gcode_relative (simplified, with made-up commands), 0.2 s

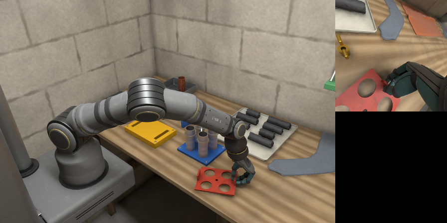R 433 -311 28, -19 34 -92, 43 -81 -39, 4, tips 13 30 104, 20 46 105, 4 46 105. Base. Camera -208 -664 734, 60 62 -51, 69 -72 -6

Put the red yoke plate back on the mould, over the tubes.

G91 G1 X1.4 Y2.5 Z26.8 A-0.2 B-0.1 C0.0 S0.0
